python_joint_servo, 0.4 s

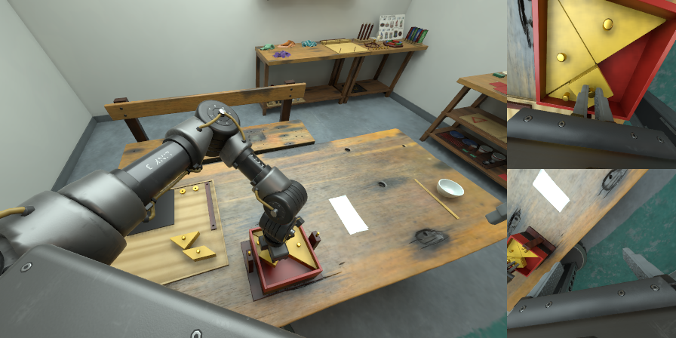R joints -26 131 20 114 -63 28 138, 433 -461 1209, 0 0 -100, 0 -100 0, 110. L joints 85 -4 -119 111 -64 -15 -36, 348 21 908, 0 0 -100, -85 -52 0, 13. Torso joints 860. Base. Head 16 48. Camera 126 21 1555, 64 18 -74, 27 -96 0
right.servo_j([-0.453, 2.295, 0.350, 1.987, -1.092, 0.492, 2.403])
right.gripper.move(0.110)
left.servo_j([1.481, -0.065, -2.086, 1.935, -1.117, -0.259, -0.630])
left.gripper.move(0.013)
torso.move(0.860)
base.move(0.000, 0.000, 0.000)
head.move(0.278, 0.837)

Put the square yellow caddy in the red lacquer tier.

left.servo_j([1.444, -0.062, -2.108, 1.899, -1.099, -0.286, -0.666])
left.gripper.move(0.000)
base.move(0.000, 0.000, -0.001)
